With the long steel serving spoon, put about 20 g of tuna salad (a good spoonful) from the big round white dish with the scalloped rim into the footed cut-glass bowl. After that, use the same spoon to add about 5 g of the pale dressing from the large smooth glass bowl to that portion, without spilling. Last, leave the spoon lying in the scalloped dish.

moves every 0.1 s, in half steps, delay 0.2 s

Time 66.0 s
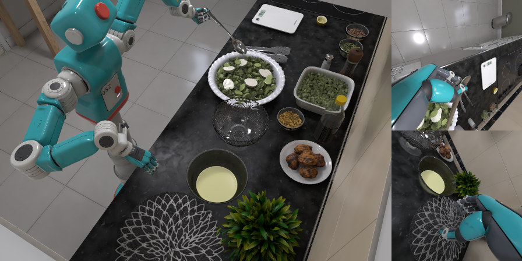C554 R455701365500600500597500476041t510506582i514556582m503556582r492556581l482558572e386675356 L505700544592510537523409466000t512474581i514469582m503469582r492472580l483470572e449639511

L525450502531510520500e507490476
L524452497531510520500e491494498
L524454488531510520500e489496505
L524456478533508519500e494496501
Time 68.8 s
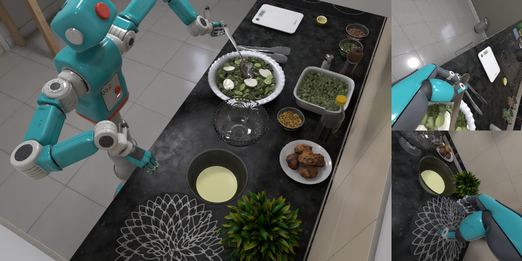C554 R455701365500600500597500476041t510506582i514556582m503556582r492556581l482558572e386675356 L520711531595516527530424442000t514473581i514467582m503469582r492472579l483470572e457655518

L473554506467492483500
L476550503472494484500
L484538500479496488500
L489524498486496493500
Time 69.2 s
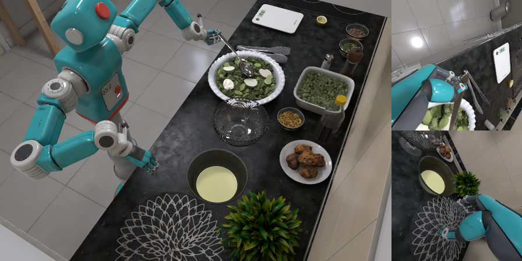C554 R455701365500600500597500476041t510506582i514556582m503556582r492556581l482558572e386675356 L515723533595511529522410463000t514473581i514468582m503469582r492472580l483470572e455662522

hold
hold
L496498501
hold
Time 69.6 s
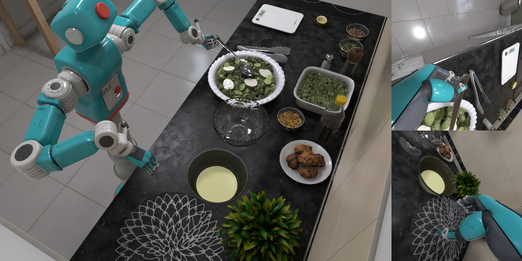C554 R455701365500600500597500476041t510506582i514556582m503556582r492556581l482558572e386675356 L514727533595509530519406471000t513473581i514468582m503469582r492472580l483470572e454666523

hold
hold
L496498499
L496496499500500498500
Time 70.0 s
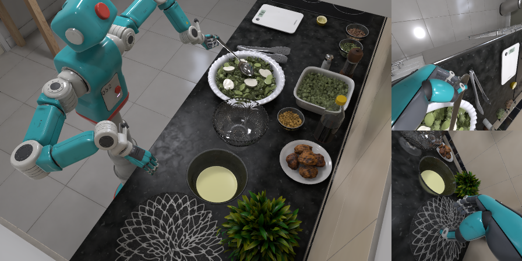C554 R455701365500600500597500476041t510506582i514556582m503556582r492556581l482558572e386675356 L514727533595510530519406471000t513473581i514468582m503469582r492472580l483470572e454665523

L496496499
hold
hold
L497486505502500500500
L494470512505502503500
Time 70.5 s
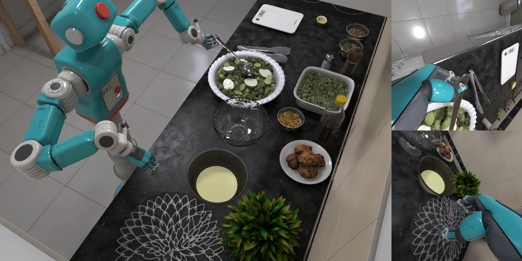C554 R455701365500600500597500476041t510506582i514556582m503556582r492556581l482558572e386675356 L514727533595509530518406471000t513473581i514468582m503469582r492472580l483470572e454665523

L492446520510504506500
L492426528514504509500
L495412530521504512500
L498408527524504513500
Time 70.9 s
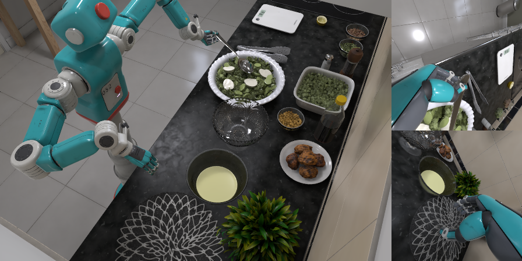C554 R455701365500600500597500476041t510506582i514556582m503556582r492556581l482558572e386675356 L513722536595510529520408467000t513473581i514468582m503469582r492472580l483470572e453660522

L502410518528506514500
L505414511530506516500
L509422502533504517500e511452442
L511426495533504517500e509464449
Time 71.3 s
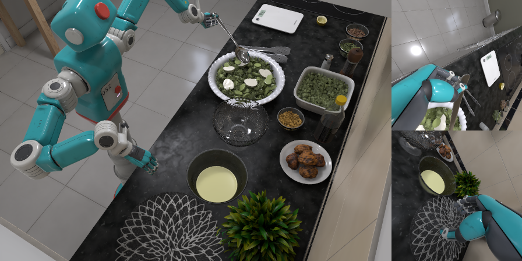C554 R455701365500600500597500476041t510506582i514556582m503556582r492556581l482558572e386675356 L513704541595514528527417451000t513473581i514468582m503469582r492472580l483470572e452644514

L512434489533504517500e508472453
L514442482535504517500e508480461
L517452476534504515500e507490478
L519462467532504515500e508498488
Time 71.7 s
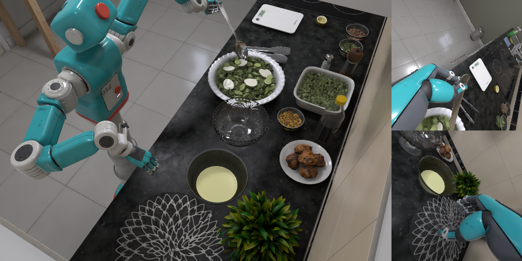C554 R455701365500600500597500476041t510506582i514556582m503556582r492556581l482558572e386676356 L516689541594520529535435432000t513473581i514468582m503469582r492472580l483470572e454636503

L520474463532502515500e516504488
L519484459530502516500e521508485
L518494461523502511500e524512488
L515504466516502507500e523516495
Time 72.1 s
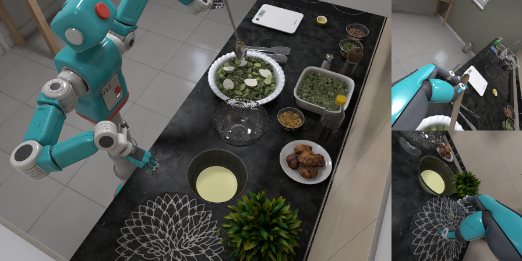C554 R455701365500600500597500476041t510506582i514556582m503556582r492556581l482558572e386675356 L520681534592523532539458418000t514473581i514467582m503469582r492472580l483470572e455634499

L512514471509500504500e522522505
L508522473e521526510
L509524475e521526512
L507524478e521526512
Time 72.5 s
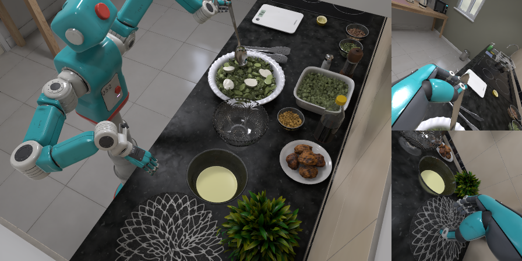C554 R455701365500600500597500476041t510506582i514556582m503556582r492556581l482558572e386675356 L524682527590525535541472413000t514473581i514467582m503469582r492473579l483470572e459637498

L506526482497502497500e518528514
L502530489493502497500e513532520
L496534501488500494500e507534529
L492538510484500491500e503532530
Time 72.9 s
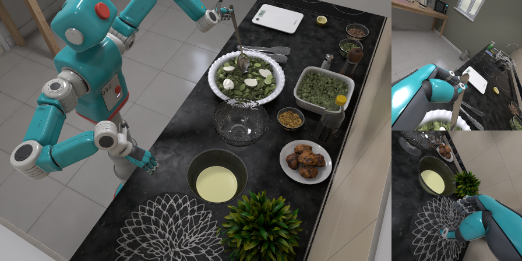C554 R455701365500600500597500476041t510506582i514556582m503556582r492556581l482558572e386675356 L526687522590525535541472413000t514473581i514467582m503469582r492473579l483470572e463642501

L486546520479500490500e499530531
L481550525475498489500
L478554530472498486500
L476558530469496482500
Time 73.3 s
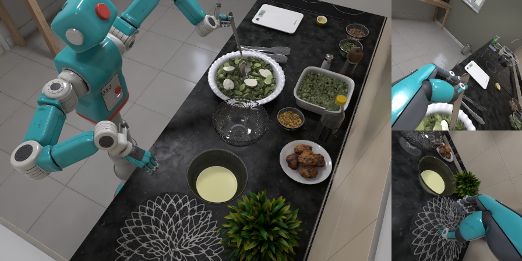C554 R455701365500600500597500476041t510506582i514556582m503556582r492556581l482558572e386676356 L526695523592524532539461417000t514473581i514467582m503469582r492473579l483470572e463649508

L474562529467494483500
L473564525465494483500
L471562519465494483500
L472560513467492481500
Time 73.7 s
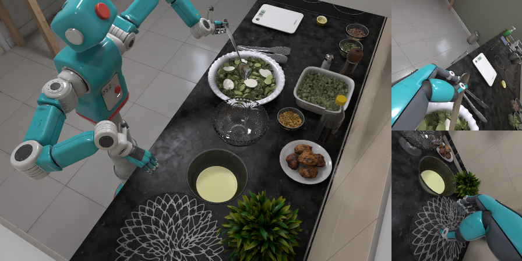C554 R455701365500600500597500476041t510506582i514556582m503556582r492556581l482558572e386676356 L521708530593520530536440429000t514473581i514467582m503469582r492473579l483470572e460655515

L473554508469492482500i497527477m501510493r501504498
L475548506472492484500
L480536502479494488500
L487524499488496492500r502505497
